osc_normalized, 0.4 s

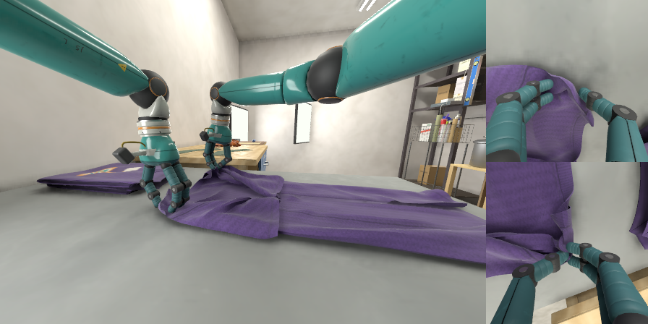R 712 -225 55, 21 2 -98, 80 58 18, 0, tips 0 -6 142, 12 7 144, -12 7 144. L 558 -52 19, -2 -5 -100, 78 62 -5, 38, tips 0 26 144, 12 -28 146, -12 -29 146. Base. Head -28 10. Camera 178 -44 170, 87 -46 -17, -47 -88 0

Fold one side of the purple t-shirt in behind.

[0.000, 0.000, 0.000, 0.000, 0.000, 0.000, 1.00, 0.000, 0.000, 0.000, 0.000, 0.000, 0.000, 0.000, 0.000, 0.000, -0.021, -0.014, 0.000, 0.000, 0.000, 0.000, 0.94, 0.000, -0.107, -0.034, 0.000, 0.089, -0.020, 0.000, 0.096, -0.019, 0.000, 0.000, 0.000, 0.000, 0.000]
